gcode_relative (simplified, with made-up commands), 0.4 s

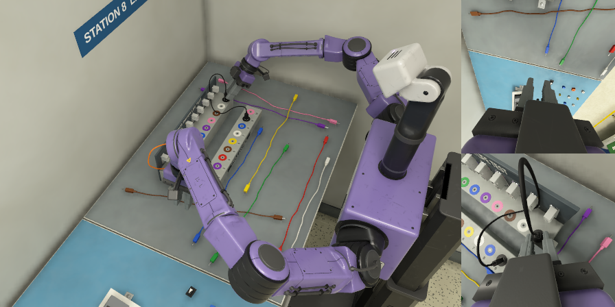R 659 -348 83, 41 41 -82, 71 -70 0, 21. L 519 238 232, 7 11 -99, -100 -2 -7, 21. Base. Camera 150 740 1149, 27 -59 -76, -91 -42 0

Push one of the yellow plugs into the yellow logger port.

T1 G91 G1 X-1.9 Y-1.7 Z5.4
